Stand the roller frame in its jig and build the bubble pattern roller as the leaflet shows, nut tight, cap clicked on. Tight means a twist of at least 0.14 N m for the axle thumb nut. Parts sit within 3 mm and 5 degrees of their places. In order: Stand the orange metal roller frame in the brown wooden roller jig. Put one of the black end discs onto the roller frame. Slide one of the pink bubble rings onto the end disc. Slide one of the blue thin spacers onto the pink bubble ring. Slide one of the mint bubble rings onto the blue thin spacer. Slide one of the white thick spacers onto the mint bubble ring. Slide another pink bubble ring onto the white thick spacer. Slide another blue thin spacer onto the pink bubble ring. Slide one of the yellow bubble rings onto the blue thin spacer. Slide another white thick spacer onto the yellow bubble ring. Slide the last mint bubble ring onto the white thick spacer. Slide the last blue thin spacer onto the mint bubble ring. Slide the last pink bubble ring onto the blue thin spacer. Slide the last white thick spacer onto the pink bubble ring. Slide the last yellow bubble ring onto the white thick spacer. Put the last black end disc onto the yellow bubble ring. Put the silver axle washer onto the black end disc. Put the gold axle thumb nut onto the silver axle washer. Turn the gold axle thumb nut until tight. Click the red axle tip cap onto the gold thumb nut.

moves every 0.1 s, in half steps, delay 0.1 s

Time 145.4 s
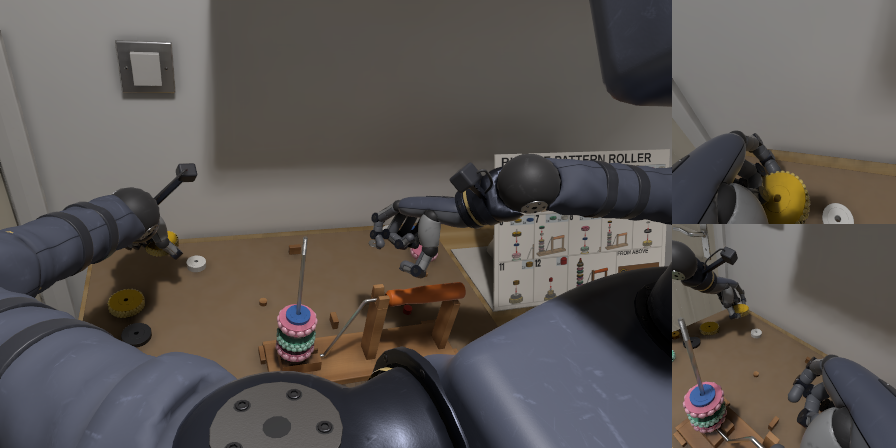C535 R531615390462589474444500583026t516518606i516575607m506544574r490540566l479539560e645578389 L440645428531589532571501429034t516487612i516421612m506456568r490460561l479461555e426580318

L558434442498538498500m500500497r500499497l500500498
L558434442498538500500
L558434442500538500500m500499498l500499499e482460458
L560434443500538498500
L560434443498540498500m500499498r499499499l500499499
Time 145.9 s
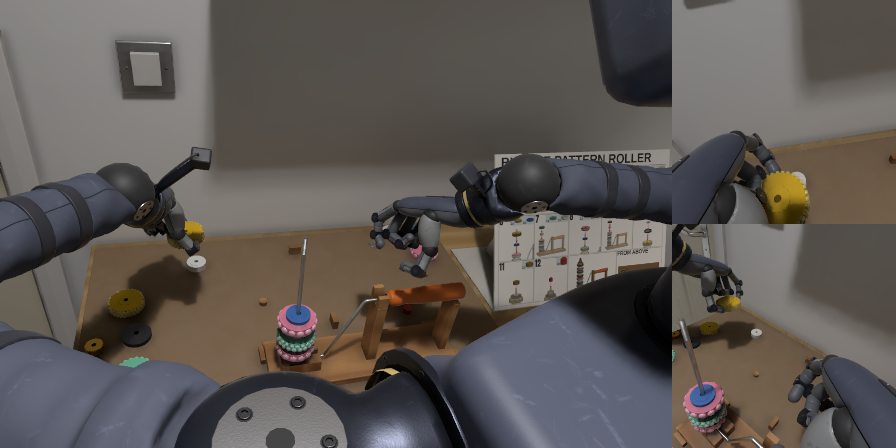C535 R531615390462589474444500583026t516518606i516575607m506544574r490540566l479539560e645578389 L456628412540589520544501410034t516487612i516421612m506456564r490459557l479460552e420570305

L558434442498540500500
L560434445500538500500
L560434445498538498500r500498499l500499499
L560434443498538498500
L560434443498538500500
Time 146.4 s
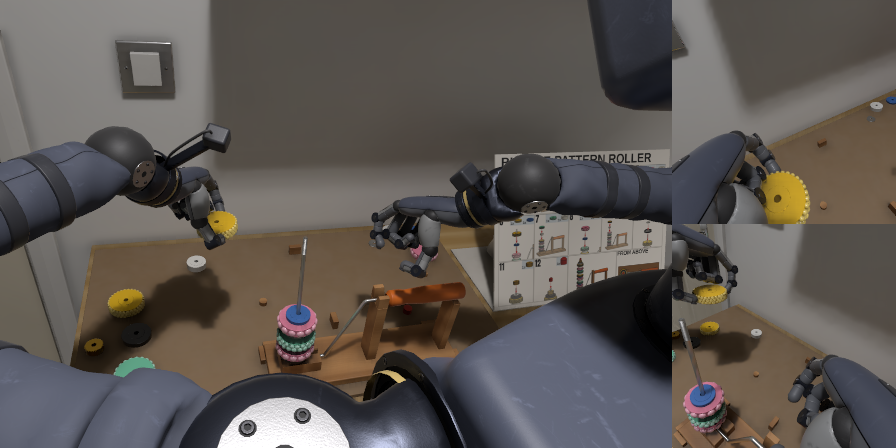C535 R531615390462589474444500583026t516518606i516575607m506544574r490540566l479539560e645578389 L472611396545589505511500401035t516487612i516421612m506455562r490458556l478459551e418565297

L562436445500536500500
L563442449500534498500e500480498
L558462463498524498500
L547486479
L528500491
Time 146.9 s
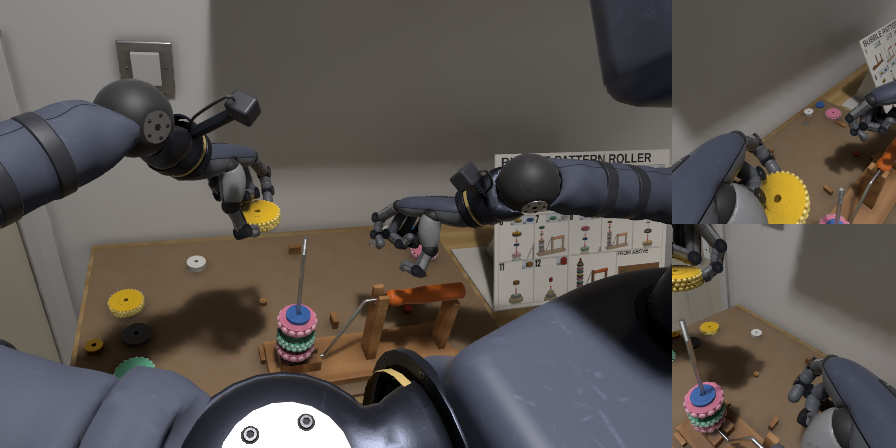C535 R531615390462589475444500583026t516518606i516575607m506544574r490540566l479539560e645578389 L488596383544589492482500402035t516487612i516421612m506455562r490457556l478458551e418560295

hold
hold
hold
L519500496505500503500
L540500492511500508500
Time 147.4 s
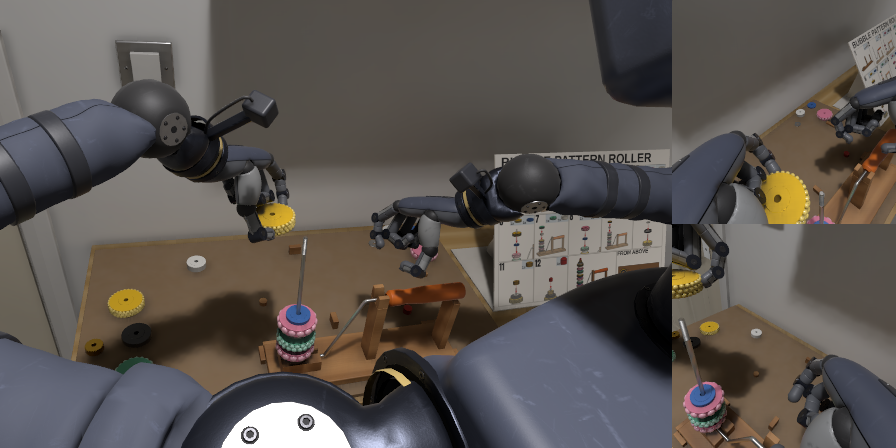C535 R531615390462589475444500583026t516518606i516575607m506544574r490540566l479539560e645578389 L491596381545589491481500402035t516487612i516421612m506455562r490457556l478458551e418560296

L547502489511500508500
L543504490509500506500
L530506494505500503500
L517506495
L507506497
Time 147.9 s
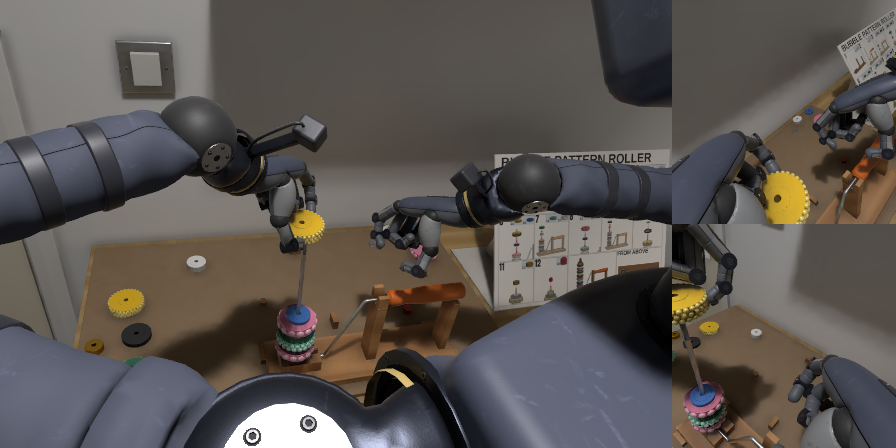C535 R532615390462589475444500583026t516518606i516575607m506544574r490540566l479539560e645578389 L501597380540592498481506402035t516487612i516421612m506455562r490457556l478458551e419559300

L504506499
L502506500
L500508500
L500508500
L500508500
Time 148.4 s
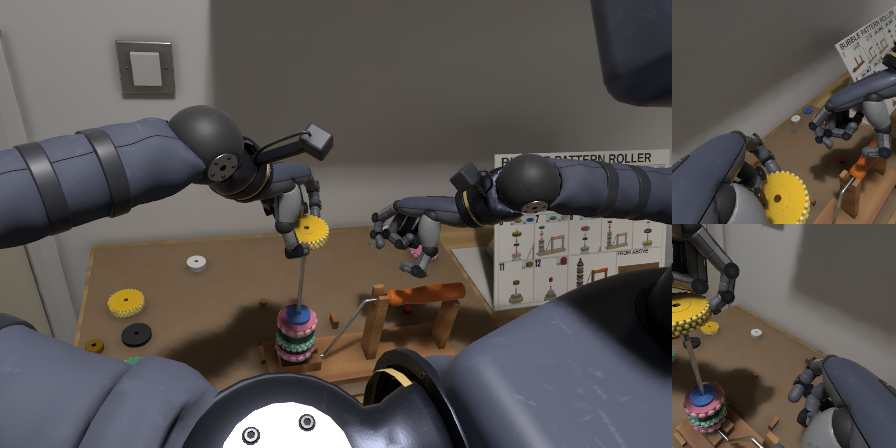C535 R531615390462589475444500583026t516518606i516575607m506544574r490540566l479539560e645578389 L502599379540592498481506402035t516487612i516421612m506455562r490457556l478458551e419559301

hold
hold
hold
L500510498
L500520498
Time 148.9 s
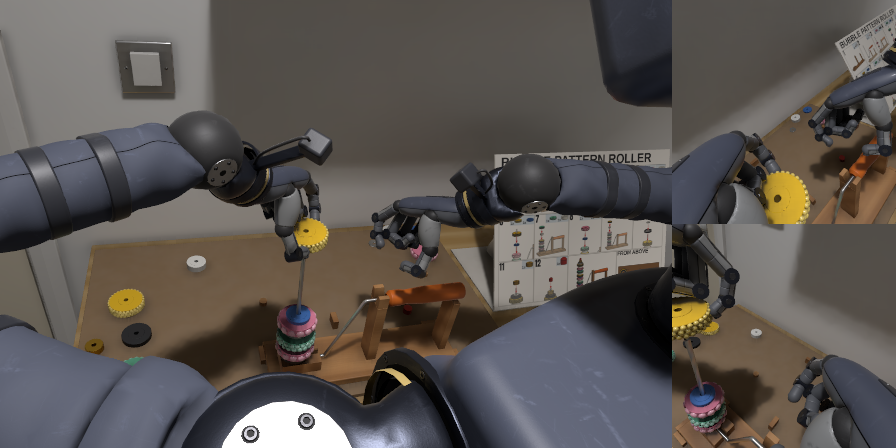C535 R531615390462589475444500583026t516518606i516575607m506544574r490540566l479539560e645578389 L502600379540592498481506402035t516487612i516421612m506455562r490457556l478458551e419560301

L498524498
L498524498
L500522498
L500516498
L500508500e500496500
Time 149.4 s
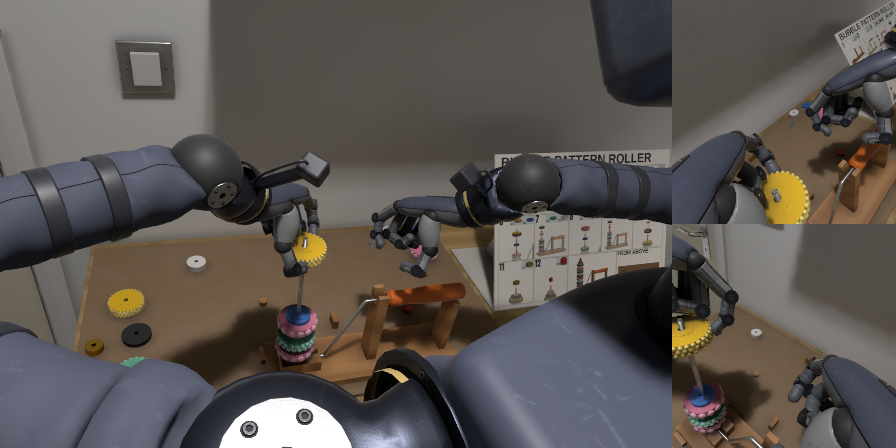C535 R531615390462589475444500583026t516518606i516575607m506544574r490540566l479539560e645578389 L502606379540592498481506402035t516487612i516421612m506455562r490457556l478458551e419562301

hold
L500500500
hold
L500502500t502485498i501513496
L500518500498500502500t502487498i501511497
L500538502493500503500t502488499
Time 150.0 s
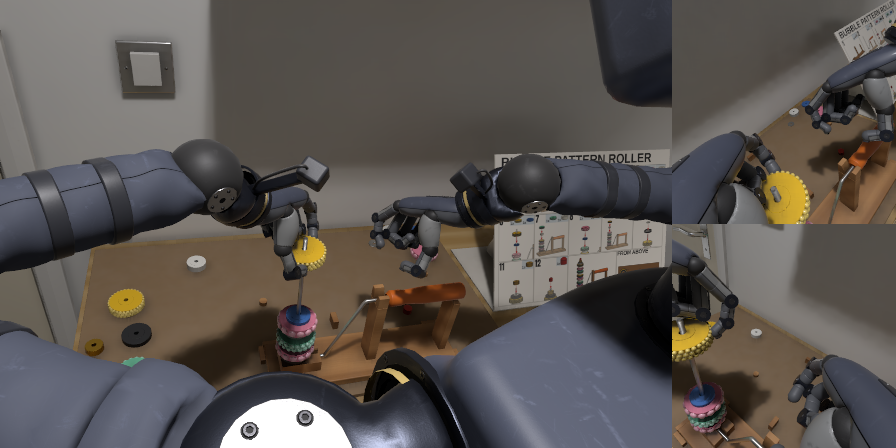C535 R531615390462589475444500583026t516518606i516575607m506544574r490540566l479539560e645578389 L502607379540592498481506402035t516487612i515421612m506455562r490457556l478458551e419562301

L500564502491500502500t501489499i501510498
L500582502491500502500t500490499i501509498
L500590502494500501500
L500586500t500490499e504532511
L500562498t500491499i501508498
